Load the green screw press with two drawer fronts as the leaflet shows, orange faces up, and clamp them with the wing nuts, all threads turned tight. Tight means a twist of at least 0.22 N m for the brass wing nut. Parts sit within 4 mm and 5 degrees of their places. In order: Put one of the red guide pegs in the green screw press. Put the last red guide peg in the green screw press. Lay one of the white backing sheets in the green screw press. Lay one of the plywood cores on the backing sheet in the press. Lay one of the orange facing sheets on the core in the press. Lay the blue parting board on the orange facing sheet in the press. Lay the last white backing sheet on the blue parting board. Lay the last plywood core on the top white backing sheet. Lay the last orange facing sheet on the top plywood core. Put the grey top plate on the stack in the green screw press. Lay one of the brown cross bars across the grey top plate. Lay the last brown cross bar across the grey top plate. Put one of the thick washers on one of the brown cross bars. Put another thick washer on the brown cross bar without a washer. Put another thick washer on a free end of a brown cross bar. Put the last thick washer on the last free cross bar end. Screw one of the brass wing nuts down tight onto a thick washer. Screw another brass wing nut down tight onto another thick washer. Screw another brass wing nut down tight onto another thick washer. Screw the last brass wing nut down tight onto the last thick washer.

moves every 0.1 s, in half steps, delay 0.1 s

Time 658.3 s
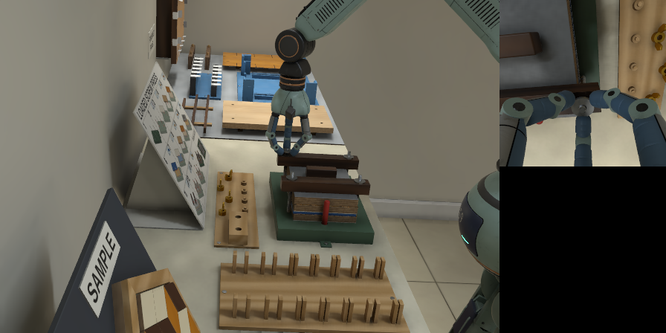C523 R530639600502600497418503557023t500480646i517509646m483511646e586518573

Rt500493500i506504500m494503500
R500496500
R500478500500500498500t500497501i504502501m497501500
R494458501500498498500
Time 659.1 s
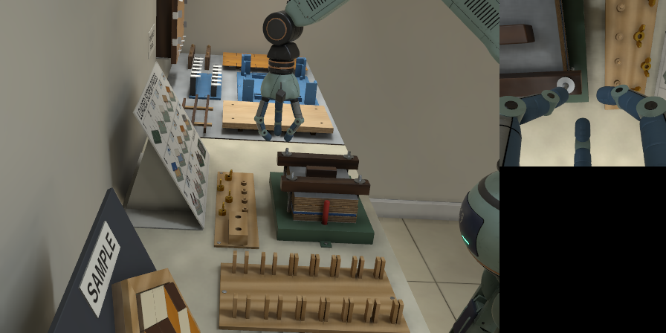C523 R519632604505600495415507552036t500474647i523513647m478513646e582523575

R425560538502486500500
R429568537502488502500
R435570536505488505500
R436568534505488507500
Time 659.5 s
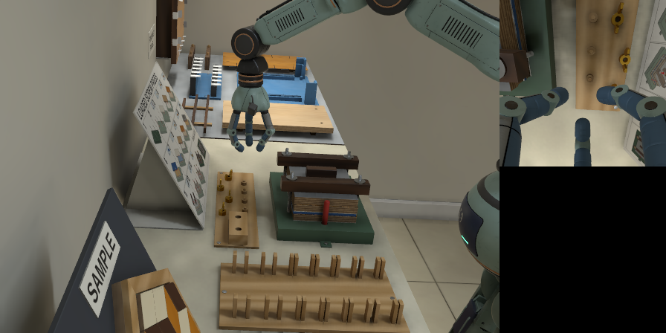C523 R504646612505600497410506544036t500474647i523513647m478513646e571545580

R448556528505490507500
R461544522505492507500
R477526512
hold
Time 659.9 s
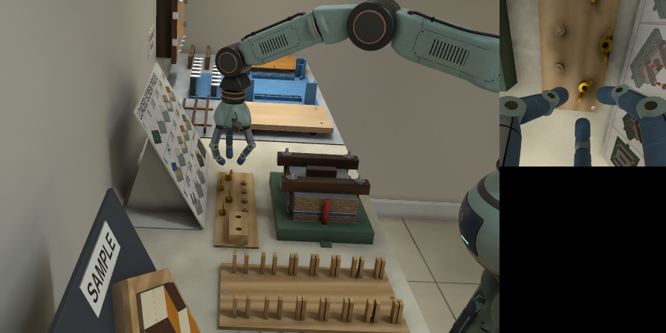C523 R495656617501600500408501539036t500474647i523513647m478513646e567560582

R498500500
hold
hold
R500524502t500501500i498500500m501500500
R502546502500500502500i499500500
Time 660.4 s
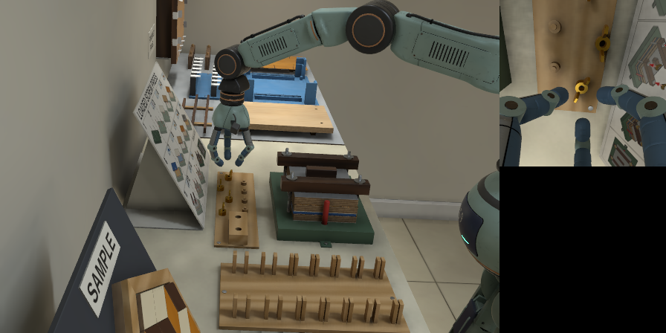C523 R495656617501600500408501539036t500474647i523513647m478513646e567562582

R502554502
R500544502
R500526500
hold
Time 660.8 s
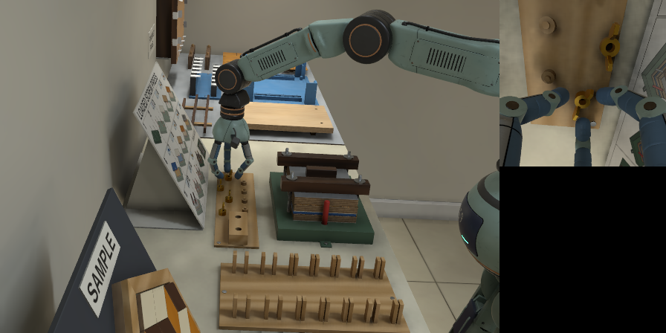C523 R495666617500600500408500539034t500475647i522513647m478513646e566567583

hold
R500502500
Rt500506500i495497500m505497500
Rt500512500i490494500m510494500
R500504500t500512500i489494500m510494500
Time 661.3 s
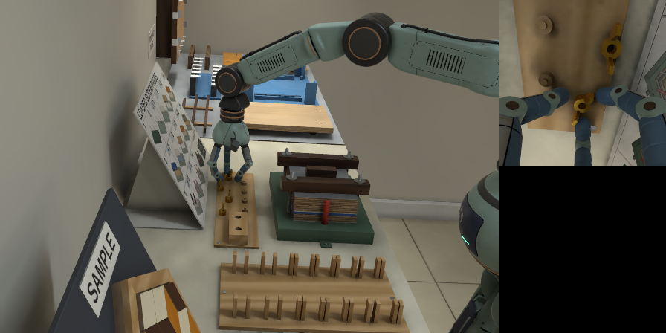C523 R495667617500600500408500539030t500478647i520511647m480512647e566567583

Rt500502499i497498499m503498499
R500506500t500504497i494496496m506496496
Rt500508495i491494494m509494494
hold
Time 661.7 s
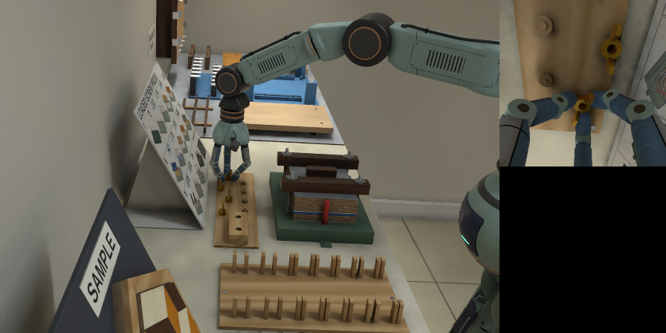C523 R495667617500600500408500539015t500484646i513508646m487508645e566568583

Rt500508497m506495497
hold
R498502500
R498496500i493494496
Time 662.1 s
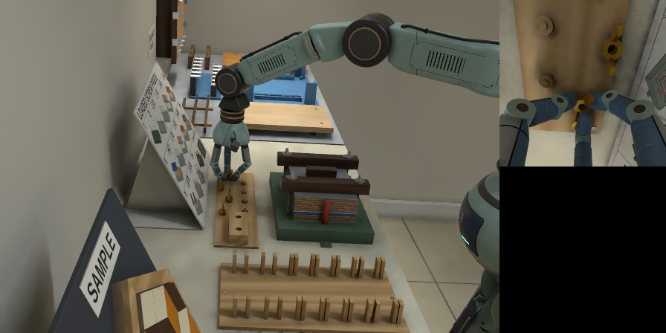C523 R495667617500600500408500539014t500484646i512508645m488508645e566568583

R500474500
R502448500
R518432497
R538430494500502500500
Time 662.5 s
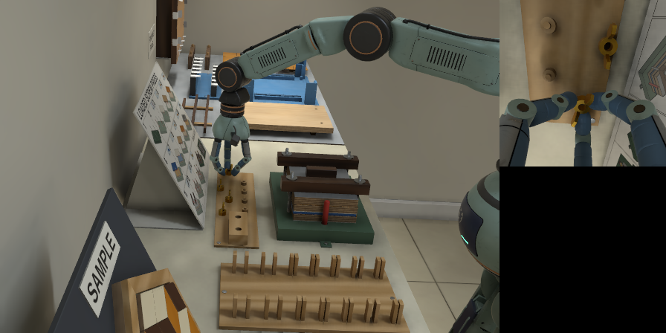C523 R496660617500600500408500539014t500485646i512508645m488508645e568558582

R558428493498504500500
R573432491497506496500t500508496i494493496m506494496
R585438487497506494500
R593438486497506494500
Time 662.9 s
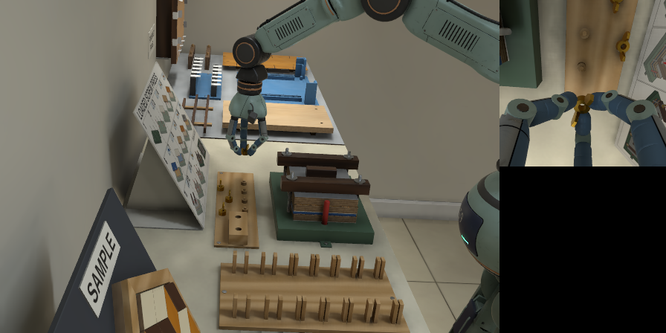C523 R512643615501600499409501542013t500484646i512507645m488507645e577535580

R597442485497508496500
R601446485499510496500
R606456480500510498500
R608468477500512498500m505494497
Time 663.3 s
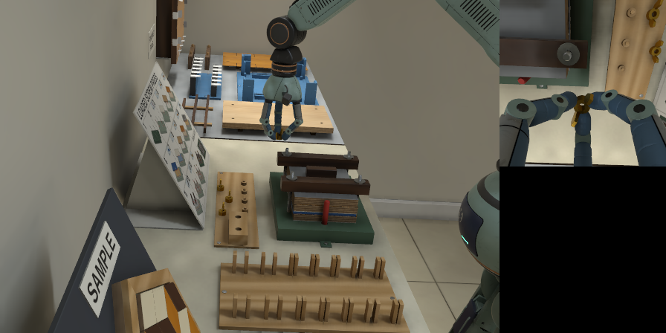C523 R531633612502600499412502547013t500484646i513507645m488507645e591515576

R613476473500514498500
R617480470500514498500
R613482469500514498500
R605486470500514500500
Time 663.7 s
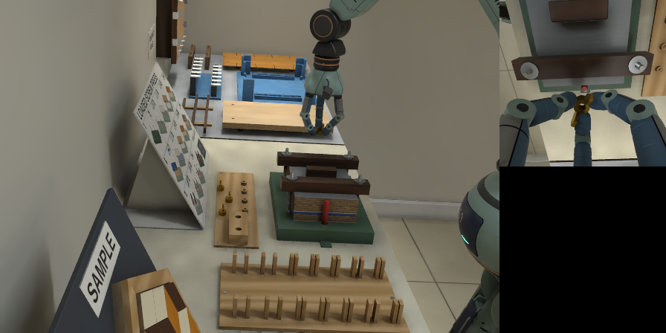C523 R555627606501600499417502555013t500484646i512507645m488507645e606501570

R566504480500510502500
R531520489502506502500t500509496i495493497m504494497
R508518497
R500508500
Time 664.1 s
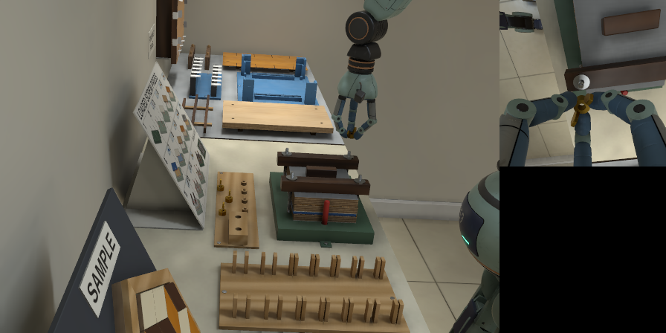C523 R568629602500600500421500561014t500484646i513507645m488507645e610498569

hold
hold
R500512498497500496500
R498524498497500494500
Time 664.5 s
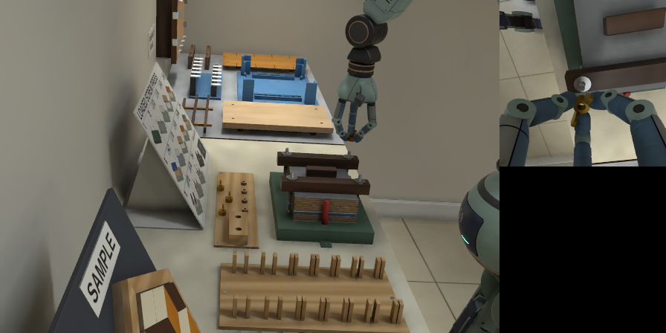C523 R568629602500600500421500561014t500484646i513507645m488507645e609499569

R498528498499500494500
R498524498499500496500
R500514498
hold
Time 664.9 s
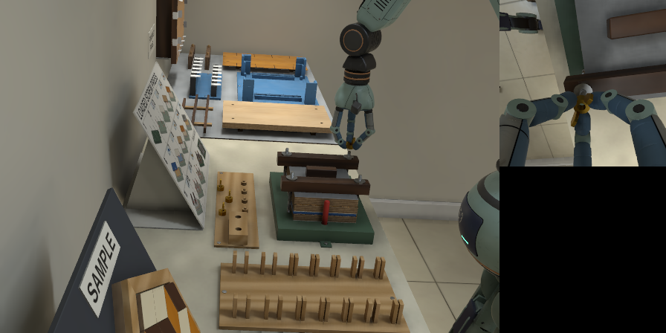C523 R567635601504600498421504561014t500484646i513507645m488507645e605502572

hold
hold
R500502500m503494498
R500506500
R500508500
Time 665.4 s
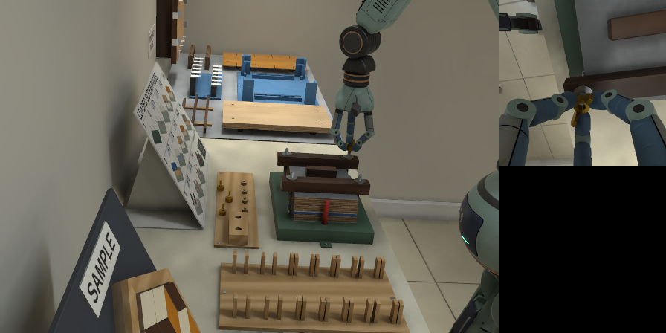C523 R567635601504600498421504561014t500484646i512507645m487507645e605502572

R500508500
R500510500i496493497
R500510500
R500510500
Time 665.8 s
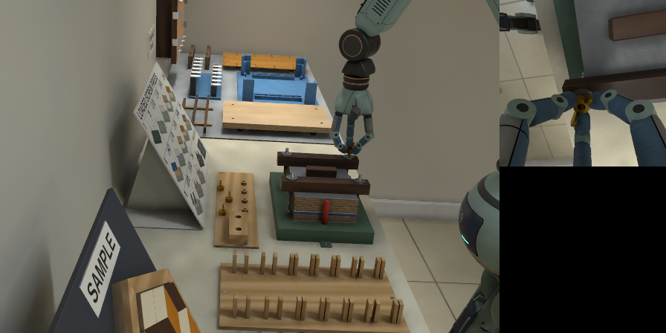C523 R567637601504600498421504561014t500484646i512507645m487507645e604503573

R500508500
R500506500t500510495
R500500500
hold
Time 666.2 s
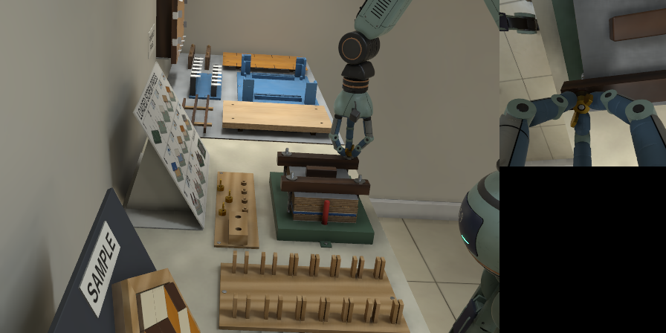C523 R567638601504600498421504561014t500484646i512507645m487507645e603504573

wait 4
R500500500t500506497i498495498m502496498
R498498500t500502499i499499499m501499499
R494496503500500502500t500499500i501501500m499501500
R493494505503500506500t500497500i503502500m497502500
R491492507503500506500t500496499i506503500m495503500
R489494506501500504500t500486499i514508501m486508501
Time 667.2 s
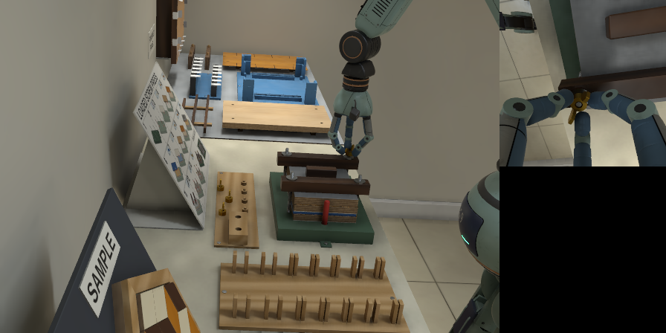C523 R566637602501600500421501561022t500478647i515508645m485508645e604503572

R479496497t500485499i513508501m487508501
R470500490t500486499
R467502495t500496500i505503500
R467500507t500502500
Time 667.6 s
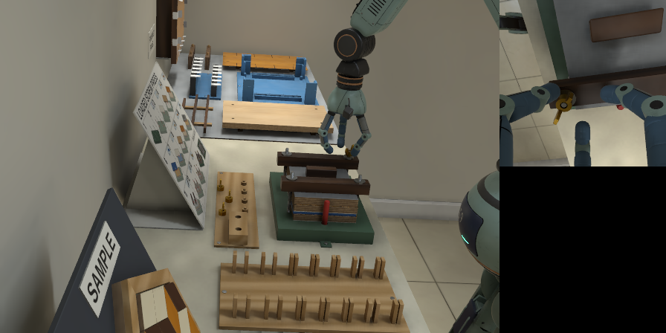C523 R560637601501600500421501561051t500463646i527516646m472516646e602504572

R475500520i501501500
R482500531500498502500t500505500
R495500533500488502500t500506500
R507502529502478500500
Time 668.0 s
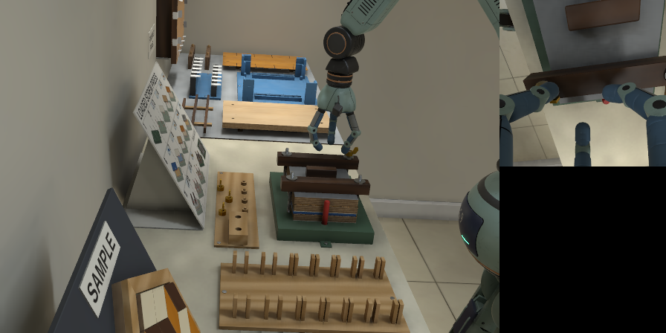C523 R556637606500600499419500558050t500465647i528516646m472516646e600506575

R521502521502470500500t500504500
R532502509500468500500
R535502493500470500500t500499500
R531500477500470500500t500497500
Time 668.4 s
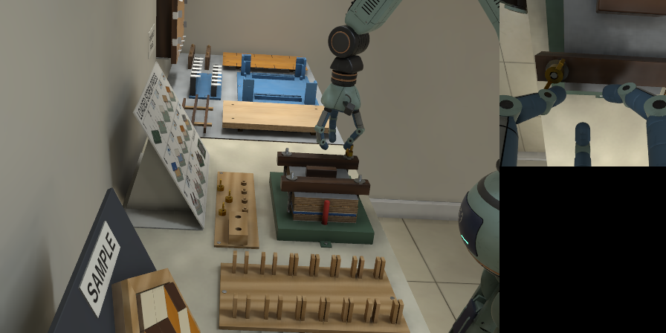C523 R562637608500600500407500537046t500472646i528516646m472516646e602505576

R523500464500470500500t500495501
R511502456500470500500t500494501
R493502455500470500500t500494501
R480500459500470500500
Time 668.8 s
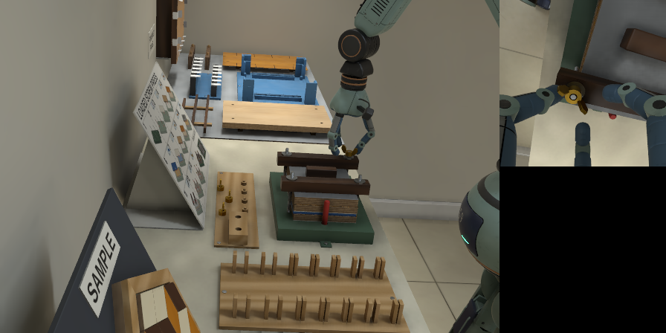C523 R564637600500600500402500517050t500467647i528516646m472516646e604503571

R469500470500472500500
R463500483500472500500
R466500501500472500500t500502500
R472500512500470500500t500504500
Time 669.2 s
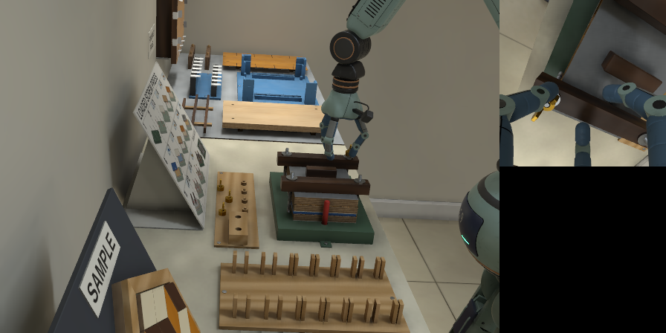C523 R557637596500600500400500496053t500462647i528516646m472516646e600504570

R483500523500470500500t500505499
R495500531500470500500t500506499
R513502530500470500500
R526502522500470502500
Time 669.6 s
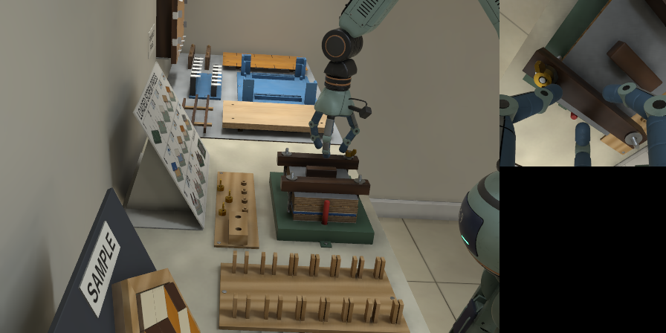C523 R557637602500600500404500471047t500471646i528516646m472516646e600506572

R538502508500472500500
R542500494500470500500t500496501
R539500478500470500500t500495501
R531500465500470500500t500495501
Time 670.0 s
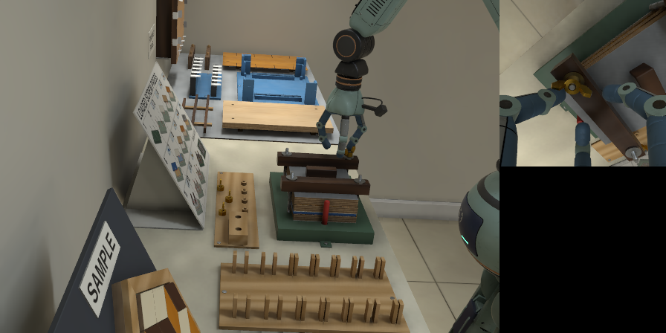C523 R564637601500600500412500453048t500470646i528516646m472516646e603503572

R516500457500472500500t500495501
R501502455500472500500
R488500461500472500500
R475500471500472500500t500502500
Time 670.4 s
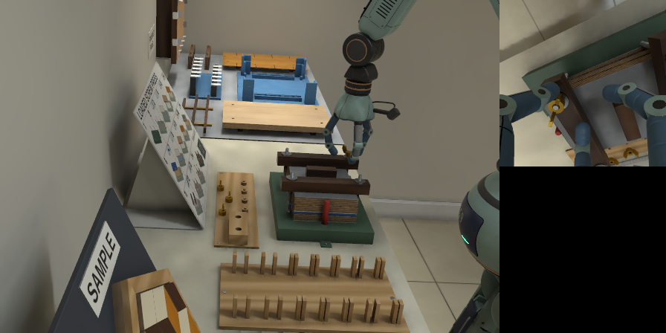C523 R565638592500600500424500435052t500462647i528516646m472516646e604501567

R470500486500470500500
R470500501500470500500t500505499
R476500516500470500500t500506498
R486502528500470500500t500504499
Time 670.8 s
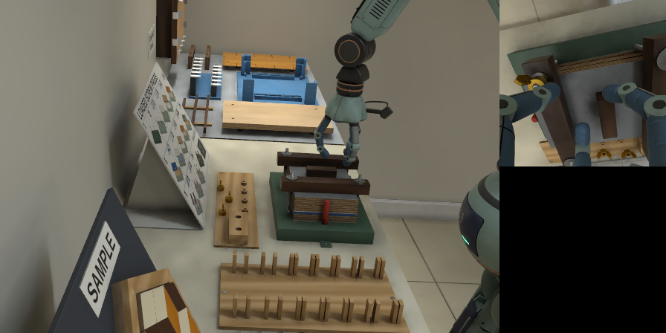C523 R559638592500600500442500418049t500468646i528516646m472516646e601503567

R501502534500470500500
R517502534500470500500
R532502525500470500500t500497501
R543500514500472500500t500496501
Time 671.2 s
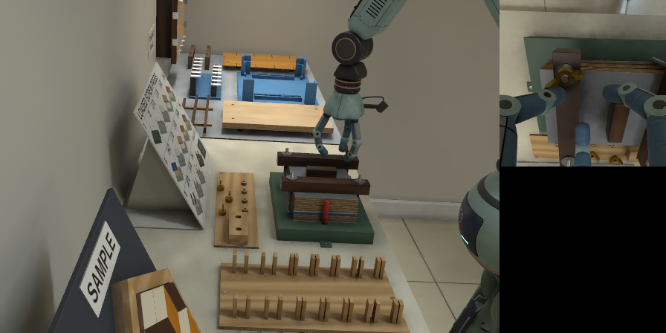C523 R563638598500600500462500407047t500470646i528516646m472516646e602503570

R544500497500472500500t500495501
R542500483500470500500
R532500471500472500500t500497501
R523502464500472498500
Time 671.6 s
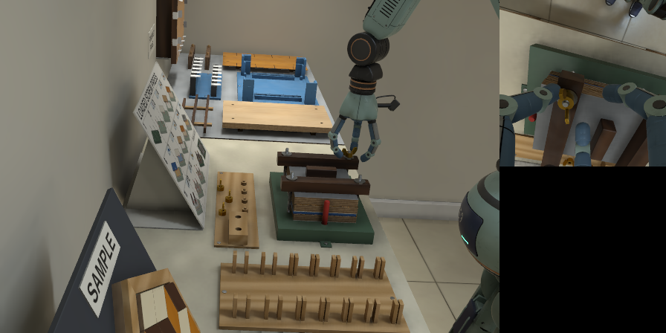C523 R570638595500600500481500402051t500465647i528516646m472516646e606500569

R506502463500472498500
R491500467500470500500t500503499
R480500477500472500500t500504499
R472500490500472500500t500506498
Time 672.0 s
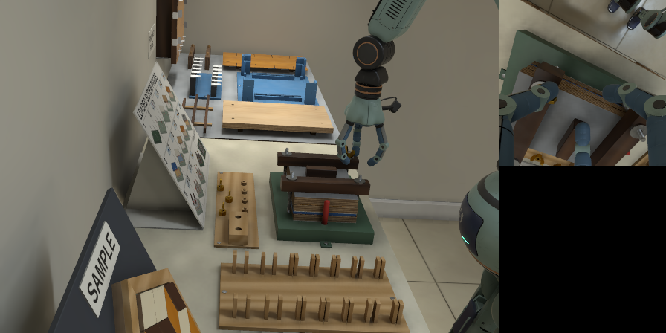C523 R570638588500600500502500400052t500463647i528516646m472516646e606500566

R471500508500470500500t500505499
R475500522500470500500t500503499
R487500534500470500500
R502502540500470500500t500498501
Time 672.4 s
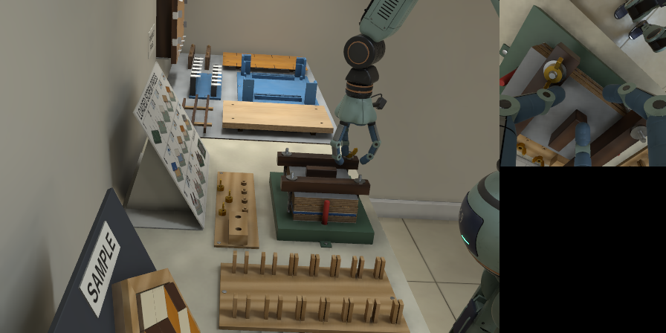C523 R566638593501600500527500404046t500472645i528516646m472516646e604501567

R518502538500470500500
R529502530500472500500t500495502
R537500519500472500500t500494501
R539500506500476500500t500495501
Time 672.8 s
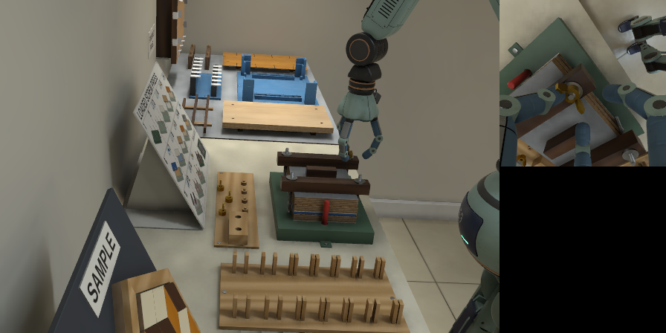C523 R570638598500600500545500411049t500467647i528516646m472516646e606501571

R531500491500504500500
R517502479500540500500
R496502472500576500500
R483500468498604498500t500505499
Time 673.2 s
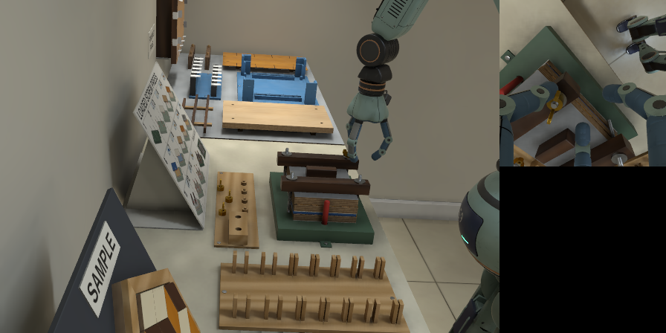C523 R573638595500600500522500402053t500461648i528516646m472516646e608500569

R471500472498616500500t500506499
R464502479498620500500t500508499
R458502490498618500500t500510498
R456502501498618500500t500511498
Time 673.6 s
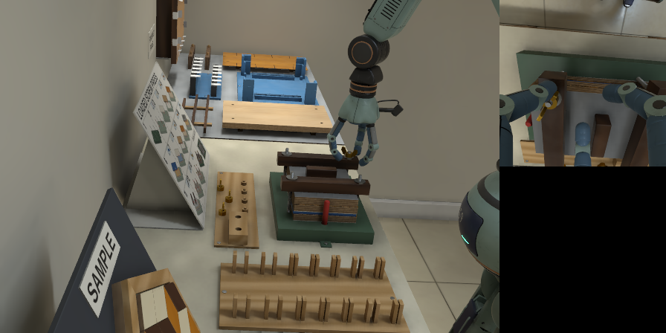C523 R566638592500600500441500420054t500460648i528516646m472516646e604501567

R457500513498620500500t500512498
R461500522498622500500t500513497
R468502531500620502500t500514497
R475500538500618502500t500515496
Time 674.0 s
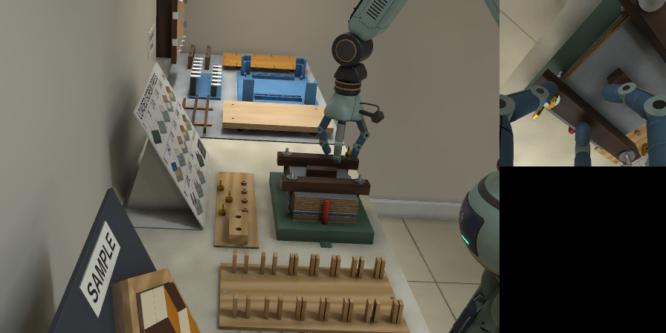C523 R559638596501600500400501494053t500462647i528516646m472516646e600504570

R484500543500618502500t500515496
R493500544500612502500t500515496
R500500538500598502500t500515496
R501500534502578502500t500516496
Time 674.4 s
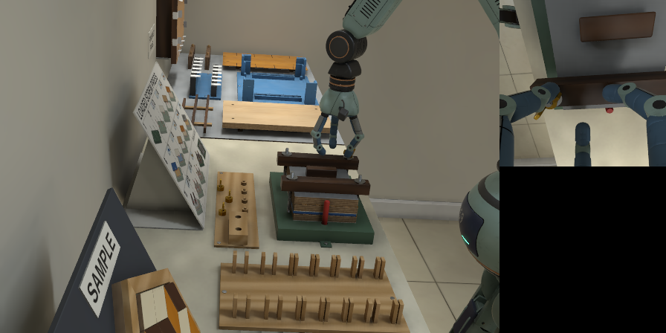C523 R559638603501600499426501567052t500462647i528516646m472516646e600506574

R498500527502548502500t500518496
Rt500520495
Rt500522494
R492500511502502502500t500524493
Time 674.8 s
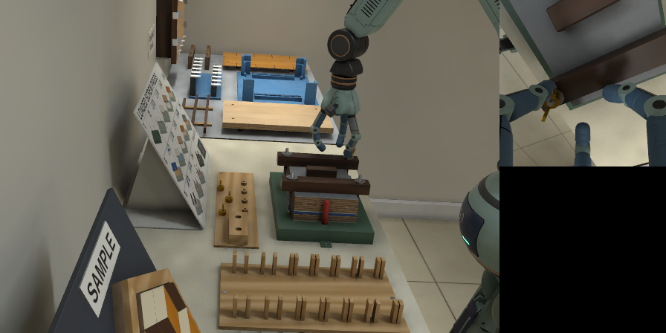C523 R560638605501600499442502581054t500460648i528516646m472516646e600506575

Rt500525493
Rt500526492
R492500513503506504500t500527492
R501500522503540504500t500528491
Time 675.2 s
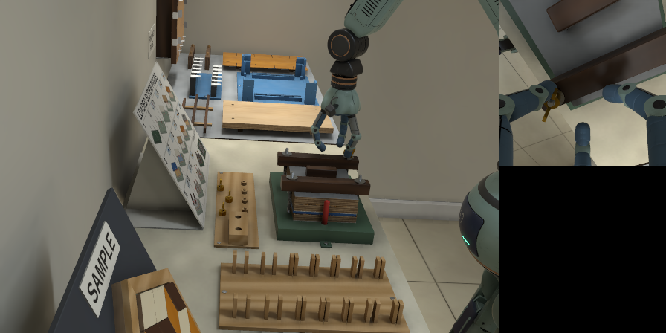C523 R560638605501600499443501582054t500461648i528516646m472516646e601506575

R508500529502568502500t500529490
R504500528502552502500t500530490
R493500523503520504500t500531489
Rt500533489
